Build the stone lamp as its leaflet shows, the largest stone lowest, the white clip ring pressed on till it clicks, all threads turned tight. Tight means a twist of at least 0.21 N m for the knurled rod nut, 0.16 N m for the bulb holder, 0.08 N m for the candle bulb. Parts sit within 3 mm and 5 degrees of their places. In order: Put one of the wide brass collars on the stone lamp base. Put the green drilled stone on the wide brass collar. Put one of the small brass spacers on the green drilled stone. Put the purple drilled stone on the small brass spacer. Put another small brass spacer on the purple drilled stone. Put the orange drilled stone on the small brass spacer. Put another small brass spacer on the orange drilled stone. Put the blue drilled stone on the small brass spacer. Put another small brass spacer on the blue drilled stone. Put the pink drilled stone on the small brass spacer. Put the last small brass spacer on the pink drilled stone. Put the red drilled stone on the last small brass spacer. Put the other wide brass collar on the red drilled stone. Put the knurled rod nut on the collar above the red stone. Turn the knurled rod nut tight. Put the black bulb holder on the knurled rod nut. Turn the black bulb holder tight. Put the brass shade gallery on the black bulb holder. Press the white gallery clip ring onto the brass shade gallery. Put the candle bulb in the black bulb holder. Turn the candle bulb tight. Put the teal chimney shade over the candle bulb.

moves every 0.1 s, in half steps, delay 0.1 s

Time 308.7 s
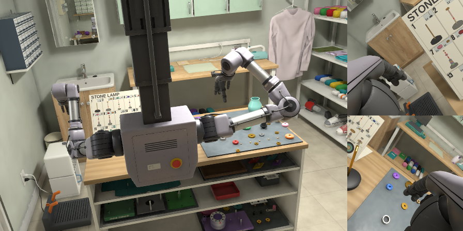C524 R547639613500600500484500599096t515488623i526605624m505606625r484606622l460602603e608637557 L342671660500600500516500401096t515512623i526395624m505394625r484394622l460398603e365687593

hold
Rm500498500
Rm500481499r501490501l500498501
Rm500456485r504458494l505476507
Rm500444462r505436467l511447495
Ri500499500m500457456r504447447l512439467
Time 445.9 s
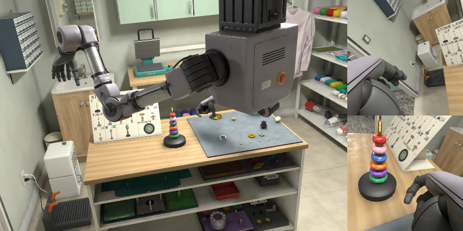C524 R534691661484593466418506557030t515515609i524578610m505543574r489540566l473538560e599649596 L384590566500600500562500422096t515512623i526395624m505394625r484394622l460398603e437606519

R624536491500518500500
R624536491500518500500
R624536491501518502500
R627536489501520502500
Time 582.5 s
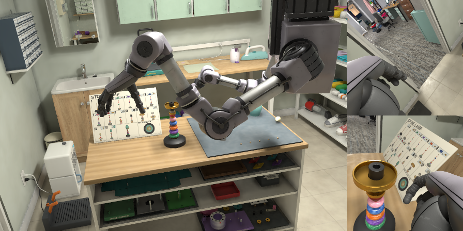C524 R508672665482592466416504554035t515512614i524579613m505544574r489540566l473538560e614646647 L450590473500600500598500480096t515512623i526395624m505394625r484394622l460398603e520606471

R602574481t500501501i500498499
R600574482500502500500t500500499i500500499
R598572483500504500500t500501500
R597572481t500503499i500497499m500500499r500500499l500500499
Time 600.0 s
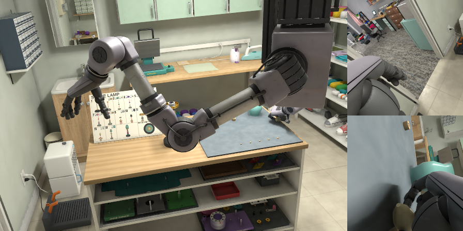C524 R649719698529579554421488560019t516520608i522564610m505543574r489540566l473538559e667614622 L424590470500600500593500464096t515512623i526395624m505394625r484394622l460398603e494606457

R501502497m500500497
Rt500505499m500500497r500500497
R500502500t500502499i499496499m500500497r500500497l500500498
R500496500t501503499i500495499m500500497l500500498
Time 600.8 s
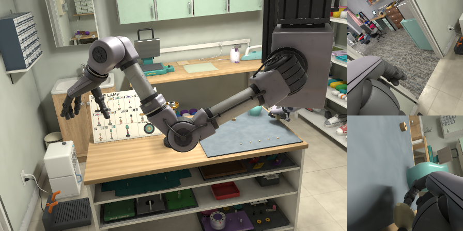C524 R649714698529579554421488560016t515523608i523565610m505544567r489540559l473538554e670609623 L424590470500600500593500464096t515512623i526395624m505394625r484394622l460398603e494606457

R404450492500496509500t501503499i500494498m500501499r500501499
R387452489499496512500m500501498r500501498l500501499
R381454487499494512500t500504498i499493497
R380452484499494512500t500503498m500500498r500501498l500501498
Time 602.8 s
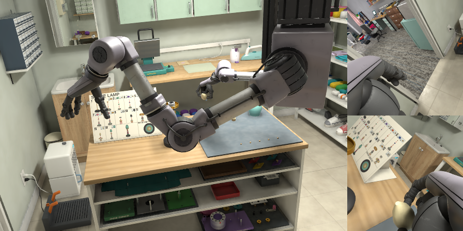C524 R529664676484598488430497571016t515524608i523565610m505544566r488542558l472539553e631627635 L424590470500600500593500464096t515512623i526395624m505394625r484394622l460398603e494606457

R383456486456478523500t501503499i500494498m500500499r500500499l500500499
R388458488452478525500t501504499m500500497r500501498
R397462488454478524500i499493497l500501498
R409466490460480523500t500505498i499492497
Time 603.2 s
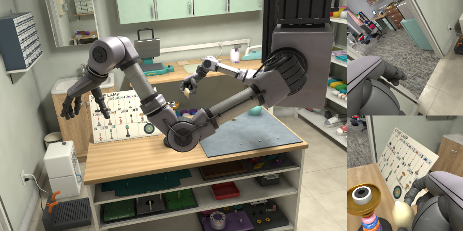C524 R504654671474585453419507558016t516524608i523565610m505544565r488542558l472539553e604629635 L424590470500600500593500464096t515512623i526395624m505394625r484394622l460398603e494606457

R430476491470486516500m500501499r500501499
R455484494481492511500
R481494498i499493497
R496498500498500501500t501503499i499494498
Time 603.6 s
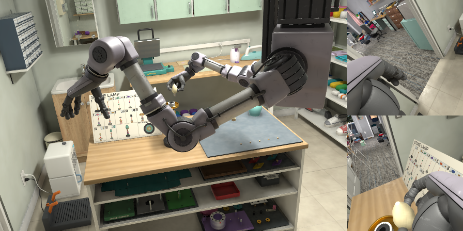C524 R488648668471568432412508546016t515524608i523565610m505545563r488543556l472540551e584623635 L424590470500600500593500464096t515512623i526395624m505394625r484394622l460398603e494606457

Rt501501499i499496499
Ri500497499m500499502r500499501l500499501
Ri500496498r500499502
Rm500499503r500499503l500499502
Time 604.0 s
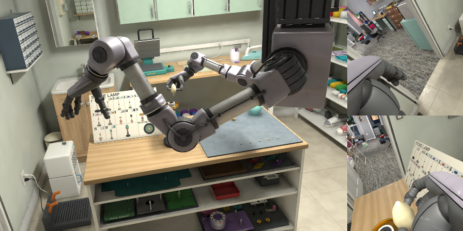C524 R488648668471567432411508546016t515524608i523566611m505545563r488543556l472540551e584623635 L424590470500600500593500464096t515512623i526395624m505394625r484394622l460398603e494606457

R501502502r500499502
hold
hold
R499500498
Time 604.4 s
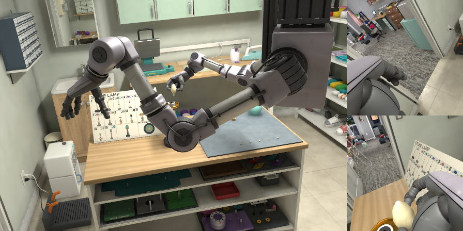C524 R488648668471567432412508546016t515524608i523566610m505544566r488542559l473539553e584623635 L424590470500600500593500464096t515512623i526395624m505394625r484394622l460398603e494606457

R494500483498500501500
R488500466
R483500450
R481498445498500501500
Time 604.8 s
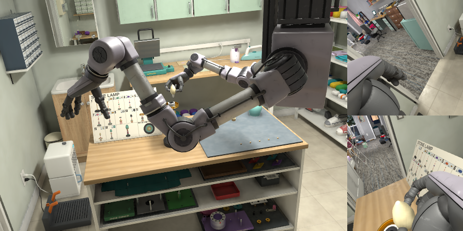C524 R486648664470566431412508546016t515524608i523566610m505544566r488542559l473539553e584625634 L424590470500600500593500464096t515512623i526395624m505394625r484394622l460398603e494606457

R486502456
R493506475i500495498
R498512490
R498514496
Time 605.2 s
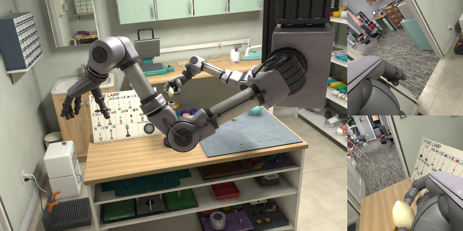C524 R484649656470566431412508546016t515524608i523566610m505544566r488542559l473539553e585629630 L424590470500600500593500464096t515512623i526395624m505394625r484394622l460398603e494606457

R500514500
R500512500
R500512500
R500510500
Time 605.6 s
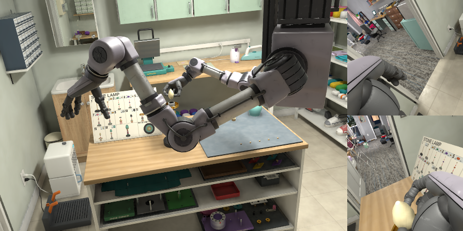C524 R484651655470566431412508546016t515524608i523566610m505544566r488542559l473539553e585630629 L424590470500600500593500464096t515512623i526395624m505394625r484394622l460398603e494606457

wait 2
R500500500
hold
R500502500
R500506500
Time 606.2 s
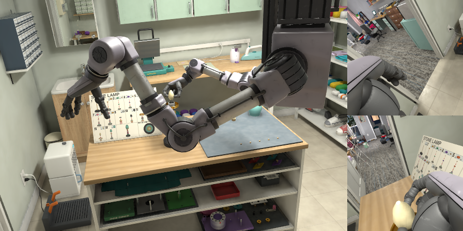C524 R484652655470566431412508546016t516524608i523566610m505544566r488542559l473539553e584630629 L424590470500600500593500464096t515512623i526395624m505394625r484394622l460398603e494606457

R500512500500504500500
R500510500500518500500
R502504499500534500500
R504502498500554500500
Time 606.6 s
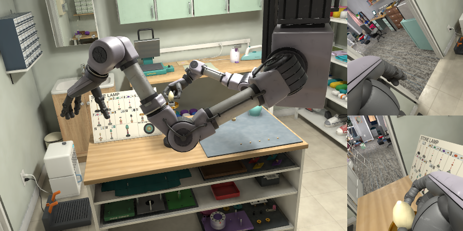C524 R483654656466566432414508551016t516524608i523566610m505544566r488542559l473539553e586632627 L424590470500600500593500464096t515512623i526395624m505394625r484394622l460398603e494606457

R505502497500570500500i499494498
R505500496500576500500i499495498
R503500496501580502500t500502499m500500499
R503500496501580502500t500503499i499494497r500501499l500500499
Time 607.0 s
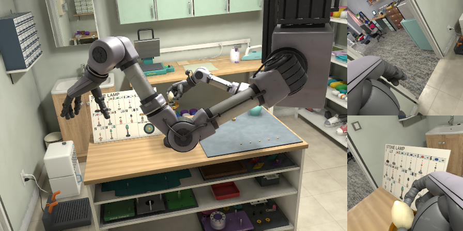C524 R483654656440566454445509583016t516524608i523565610m505544566r488542559l473539553e593643616 L424590470500600500593500464096t515512623i526395624m505394625r484394622l460398603e494606457

R502500495500580500500i499493497m500500498r500501498l500501498
R500500496500580500500t500504498m500501498
R498502496502580499500t501505497i500492496m500501498r500500498
R498500496502580499500
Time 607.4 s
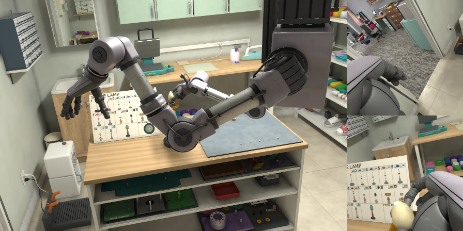C524 R483654656425565494500509600016t516524609i522565610m505544564r488543557l472540552e585650594 L424590470500600500593500464096t515512623i526395624m505394625r484394622l460398603e494606457

R498500496500580500500t501505498m500500499
R496500497500582500500i500494497r500501499l500500499
R495500498501578497500t501504499i500495498
R495498498501564497500t500501500i500498500r500500501l500501500
